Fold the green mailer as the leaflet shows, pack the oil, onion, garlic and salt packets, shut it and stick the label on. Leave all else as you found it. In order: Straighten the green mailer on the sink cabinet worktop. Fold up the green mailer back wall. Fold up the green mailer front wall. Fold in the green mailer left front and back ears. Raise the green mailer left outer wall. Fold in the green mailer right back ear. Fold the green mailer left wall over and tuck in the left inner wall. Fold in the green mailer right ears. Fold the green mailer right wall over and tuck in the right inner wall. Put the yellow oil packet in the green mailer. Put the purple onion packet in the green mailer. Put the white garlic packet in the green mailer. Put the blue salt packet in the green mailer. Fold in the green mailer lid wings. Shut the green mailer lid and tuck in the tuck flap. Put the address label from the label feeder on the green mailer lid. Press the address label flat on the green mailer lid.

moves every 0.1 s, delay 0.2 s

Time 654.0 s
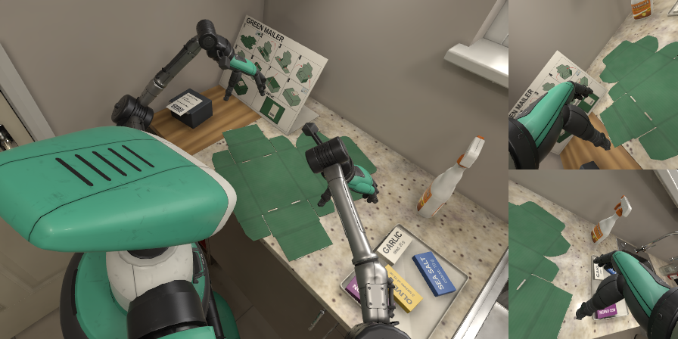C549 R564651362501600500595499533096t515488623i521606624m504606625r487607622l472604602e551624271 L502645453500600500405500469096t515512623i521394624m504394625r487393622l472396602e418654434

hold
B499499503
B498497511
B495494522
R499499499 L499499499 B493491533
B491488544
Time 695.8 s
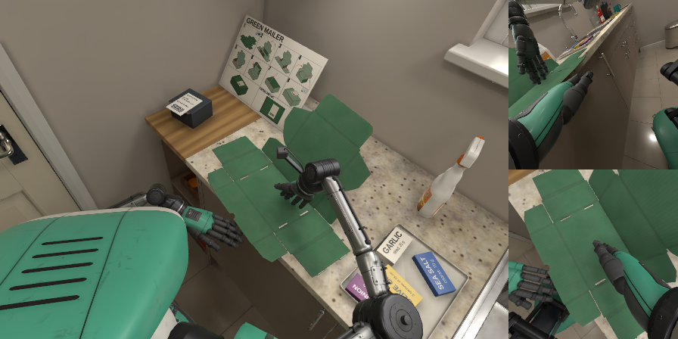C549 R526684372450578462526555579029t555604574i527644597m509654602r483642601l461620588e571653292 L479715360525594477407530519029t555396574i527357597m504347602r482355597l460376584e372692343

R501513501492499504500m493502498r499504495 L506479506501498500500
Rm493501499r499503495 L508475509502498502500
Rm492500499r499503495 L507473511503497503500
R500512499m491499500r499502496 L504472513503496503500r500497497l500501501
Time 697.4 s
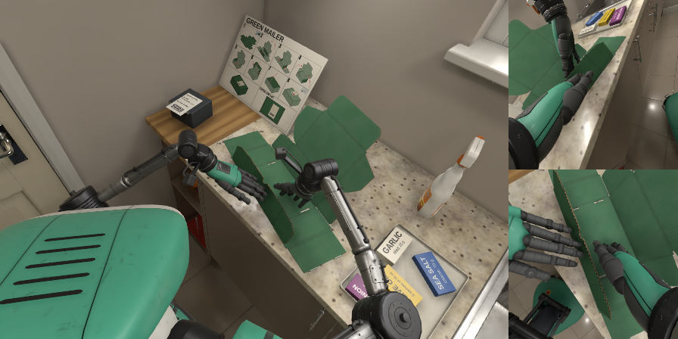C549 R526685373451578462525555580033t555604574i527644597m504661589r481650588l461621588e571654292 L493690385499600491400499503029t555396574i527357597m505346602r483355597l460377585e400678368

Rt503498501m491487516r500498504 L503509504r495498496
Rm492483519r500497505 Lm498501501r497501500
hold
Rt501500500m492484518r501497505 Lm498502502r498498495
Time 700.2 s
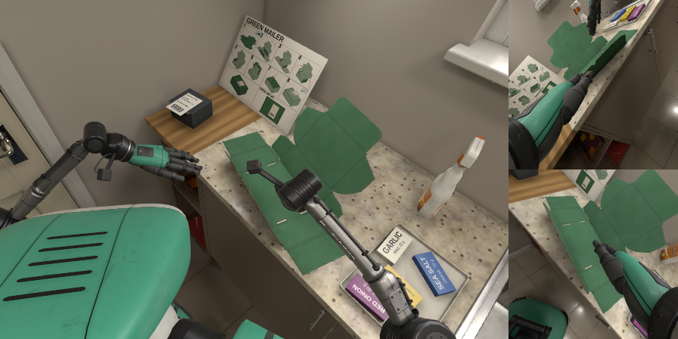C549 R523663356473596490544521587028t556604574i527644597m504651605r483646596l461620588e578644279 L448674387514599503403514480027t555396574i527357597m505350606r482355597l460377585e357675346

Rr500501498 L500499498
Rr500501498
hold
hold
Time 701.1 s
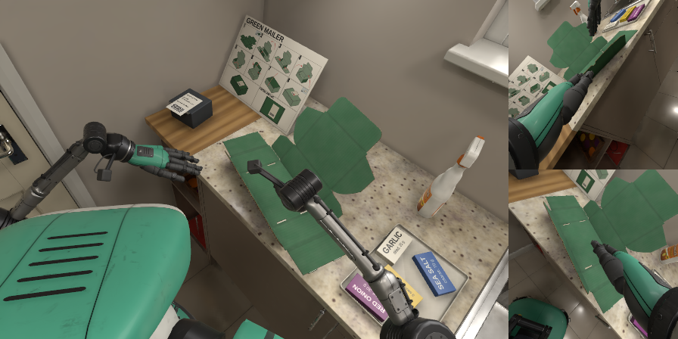C549 R523663356473596490544522587034t569593581i525637605m504648609r483640603l461619590e578644279 L448674386514599503403514480027t555396574i527357597m505350606r482355597l460377585e357675346

Rt445419528i497480511m500470509r504473513l508490509
Rt451451510i499489505l507489508
Rt473473498m500494501r501492502l504493505
Rt490489497i500498501m500496500
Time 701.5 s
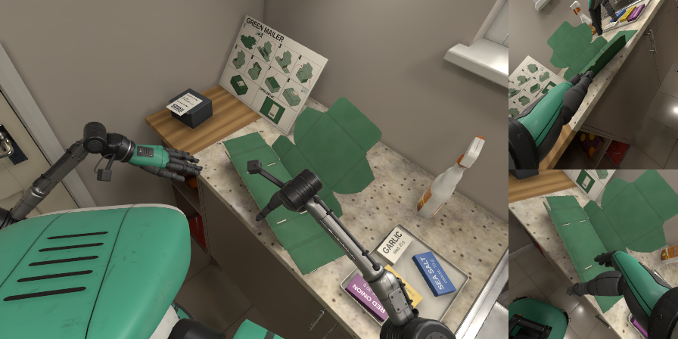C549 R523663356473596490544522587091t536504626i521609623m504611625r487612621l469610598e578644279 L448674386514599503403514480027t555396574i527357597m505350606r482355597l460377585e357675346

R499500501500501499500t493502500i500496501m500494500r500495500l501496503 L501499502500500501500
R495499507502504496500t495511501i500491501m500490500r500490500l501493504 L503494510497502507500
R492498514503507494500t497515501i500488501m500488500r500488500l501491505 L505489519495504512500e520480538
R491499518503508493500t499511500i500488500m500488500r500488500 L505487524494505514500e532484542
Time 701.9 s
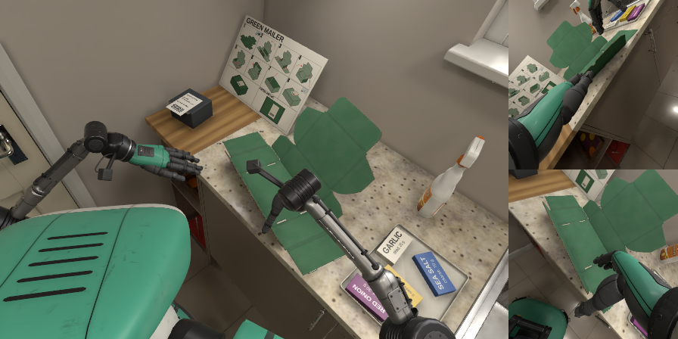C549 R522663357475597491547520586092t516495625i521601625m504602625r488602622l472602604e577644282 L448673388509600501402509481027t555396574i527357597m505350606r482355597l460377585e358671350

R490500518504508492500t499510500i500488500m500488500r500488500l501493503 L505487524493506515500
R489499516504509492500t499510500i500488500m500488500r500488500l500490503e488491525 L504485523494506515500
R489498515504509492500t500512500i500488500m500488500r500488500l500489502e487485524 L504484522495505515500e535478530
R490498516504508492500t500499500i500498500m500496500r500494500l500491501e486481522 L505485521495505515500e532473526
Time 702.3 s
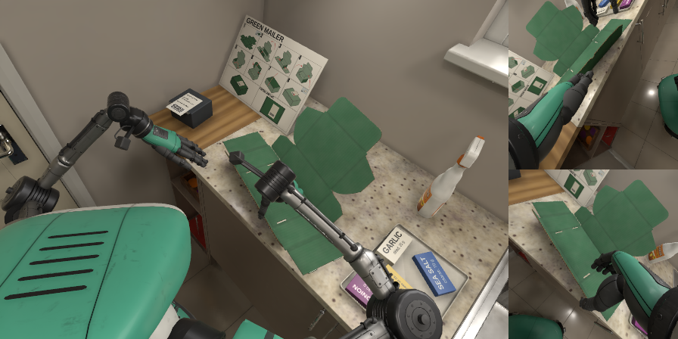C549 R519663365486599499560510580061t515509625i521585625m504586625r488586622l472591609e573641293 L449667398486599492402485490027t555396574i527357597m505350606r482355597l460377585e374664367

R490498516504509492500t501509499i500495500m500498500r500494500l500493500e485479521 L505486522494506515500e532471523
R490498517504509492500t500500499i500497500m500498500r500498500l500499500e483478521 L507487523494506514500e534470519
R489499517504509492500t500503500i500495500m500495500r500496500l500496500e481478521 L510488522494506514500e532462516
R488500517504508492500t500501500m500495500e478478521 L517489522495505514500e535454513
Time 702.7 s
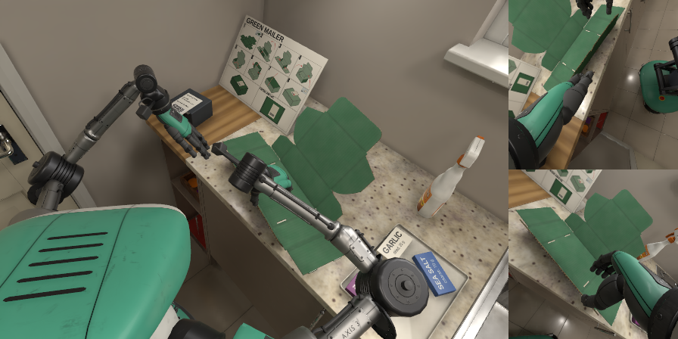C549 R515662372497600504569499572048t515516625i521579626m504581625r488578622l472581609e568634301 L451662406466593486406465499027t555396574i527357597m505350606r482355597l460377585e385655375

R488501518504508493500t501515498i500492499m500497499e476480520 L524492521496504513500e542454509
R487504518503508494500t500501500i500499500m500499500e474482519 L536497515498503508500e545462504
R486509518503506494500t499498500e473484518 L545503509500502503500e544474499
R484515518502504496500t499494501e474486516 L549507506e547483496
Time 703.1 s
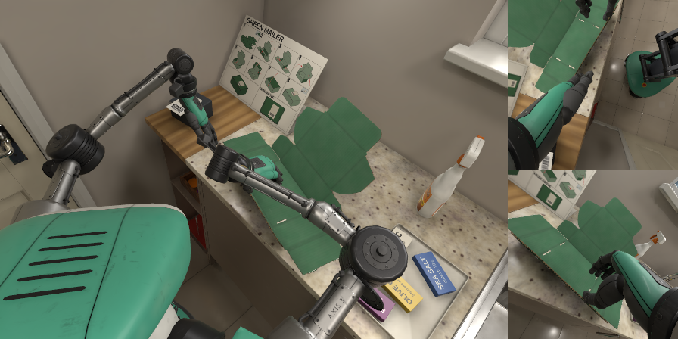C549 R511663380509599509577488563035t516524624i521572625m504575625r488576622l472578609e559625310 L459657415447583482416447509027t555396574i527357597m505350606r482355597l460377585e402637380

R484518517i500502500e476487513 L546508504501500499500
R489512510e485492507 L530506501
R496504503501500500500e496498502
R499499499
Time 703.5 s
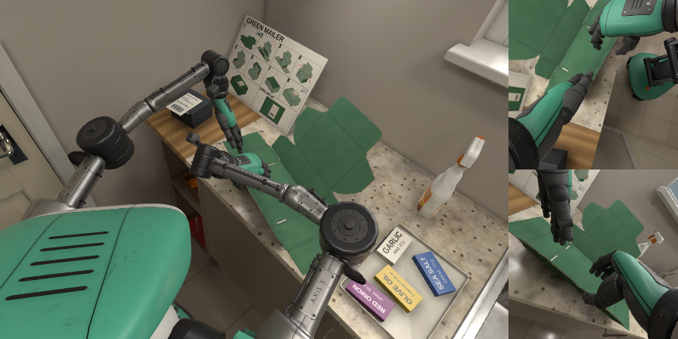C549 R505670389514599510579483558042t515518625i521575625m504576625r488576622l472578609e546618318 L478660417445582482416446509027t555396574i527357597m505350606r482355597l460377585e426628377

hold
hold
hold
L501501500
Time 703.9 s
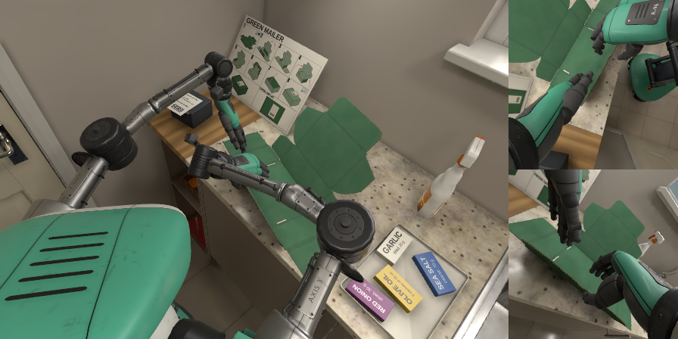C549 R504670388514598511579482558042t515518625i521575625m504576625r488576622l472578609e546618318 L479660417446582483416446509027t555396574i527357597m505350606r482355597l460377585e425628377

L501501501
hold
hold
hold
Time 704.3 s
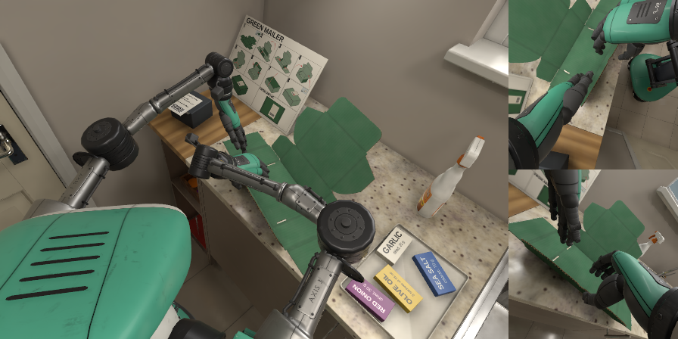C549 R505670388514598511579482558042t515518625i521575625m504576625r488576622l472578609e546618318 L479661418446582483416446509027t555396574i527357597m505350606r482355597l460377585e426628377

R501513501t500506500i500495500m500495500r500495500l500496500 Lm500501500
R502525502 Lm500497496
R503526503t500505500i500495500m500495500r500495500l500496500
R503522503500499500500t500505500i500495500m500495500r500495500l500496500
R504518502t500505500i500495500m500495500r500495500l500495500
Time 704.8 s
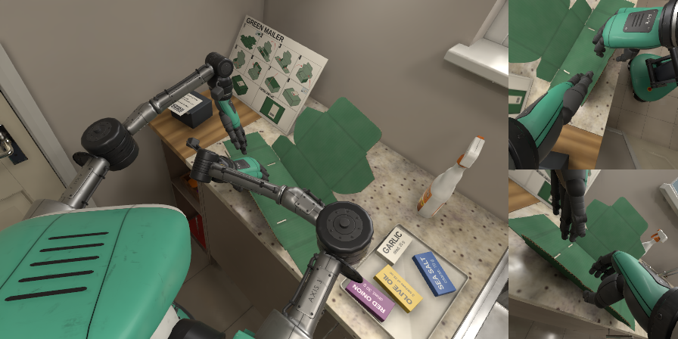C549 R505675389514598510579482558034t515523625i521572625m504572625r488572622l472575609e547621319 L479660418446582483416447509026t555396574i527357597m505352608r482355597l460377585e426628377

R504515501t500505500i500495500m500495500r500495500l500495500 L500499499
R503510501t500505500i500495500m499495500r500495500l500495500
R502508501t500504500i500495500m499495500r500495500l500494500
R502506501t500505500i500495500m500495500r500495500l500494500
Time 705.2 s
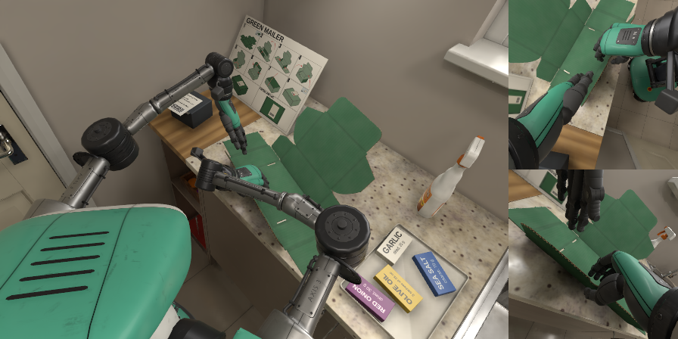C549 R507683390514598510579482559022t515528625i521566625m505566625r488566622l472569609e547625320 L479660418446582483416446509027t555396574i527357597m505350607r482355597l460377585e426628377

R501505500t500505500i500494500m500495500r500495500l501494500e499498500
Rt500505500i500494500m500495500r500495500l501494500e499498500
Rt500505500i500494500m500495500r500495500l500494500
Rt500505500i500494500m500494500r500495500l500494500
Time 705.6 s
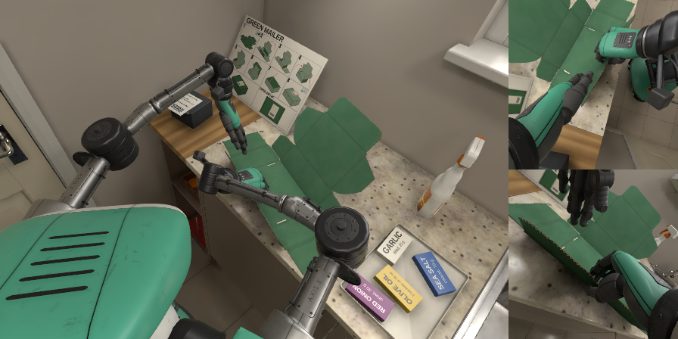C549 R508687390514598510579483559010t515534625i521559626m504560625r488560622l472562610e548626320 L479660418446582483416446509027t555396574i527357597m505350606r482355597l460377585e426628377

Rt500505500i500497500m500494500r500495500l500495500
Rt500507498i499495498m500499499r500494500l500495500
Rt502520492i499489495m501497498
R500502500t504530485i498482492m501494496
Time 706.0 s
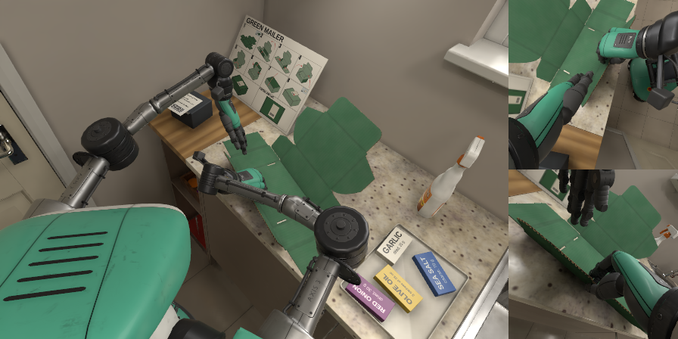C549 R507687390514598510579482559001t515537625i522555627m504553626r488553622l472555610e548626320 L479660417446582483416446509027t555396574i527357597m505350606r482355597l460377585e426628377

R500504500t504531483i498480490m501492495
R500506500t504531484i499478490m500491495r501494497l500498500
R500507500
R500507500m500492497
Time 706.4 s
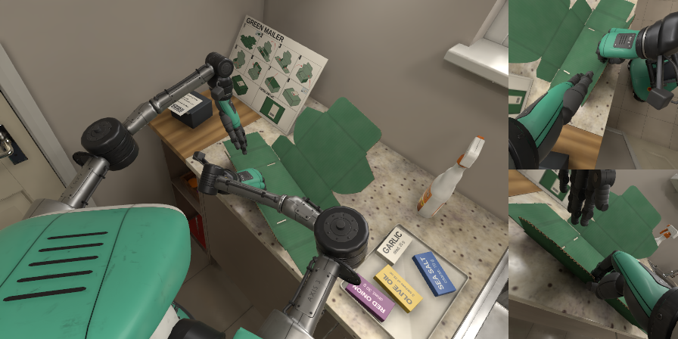C549 R508687390514598511579482559000t516541624i519555626m505553625r487550622l472551610e547626320 L479660417446582483416447509027t555396574i527357597m505350606r482355597l460377585e426628377

Rt502531484m501493497r501496498
hold
hold
L499510502
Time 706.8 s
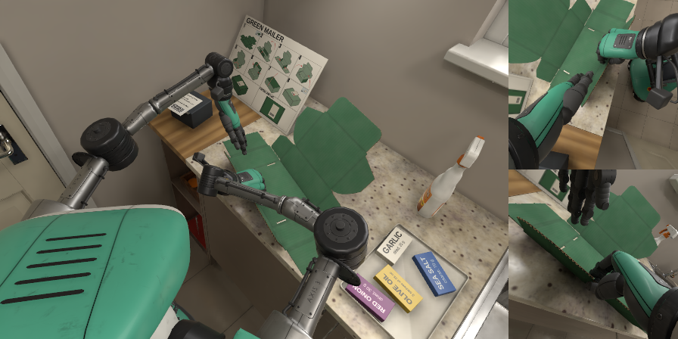C549 R508687390515598511579481559000t516541624i522554626m504552624r488549621l472550610e547626320 L479660417446582483416447509027t555396574i527357597m505350606r482355597l460377585e426628377

L498520502
L498525502
L498524502
L498520502500499499500
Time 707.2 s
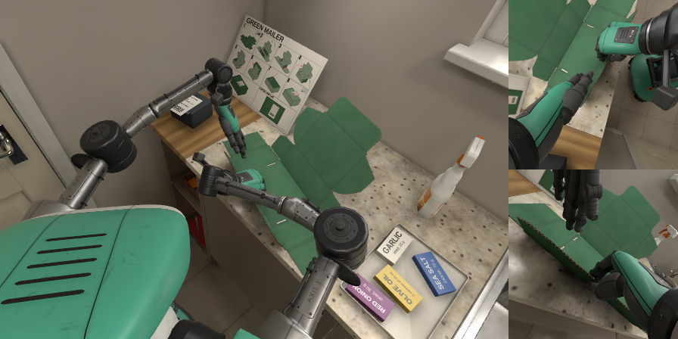C549 R508687390515598511579481559000t516541624i522554626m504552624r488549621l472549610e547626320 L479666417446582483416446509027t555396574i527357597m505350606r482355597l460377585e424631378

L498516501
R500503501 L497514500500500500500
R500500500 L498514499
R500499499 L498510498500499500500
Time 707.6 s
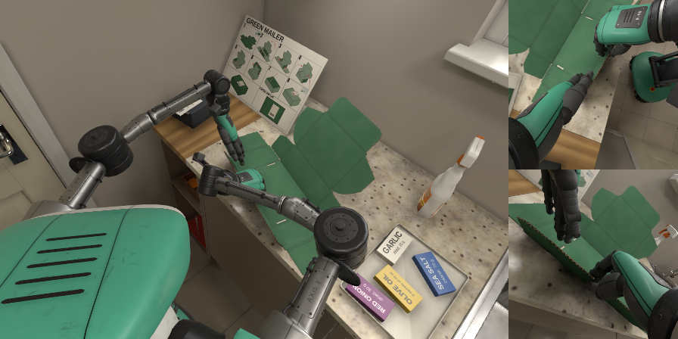C549 R508687390515598511579481559000t516541624i522554626m504552624r488549621l472549610e547626320 L478674417446583482416447508027t555396574i527357597m505350606r482355597l460377585e421636379

R499500498499498501500 L497505496500498500500
R499500495500497501500 L496501491500497500500
R499500492500495500500 L494500486500495500500
R501500490500494500500 L492500482500494499500
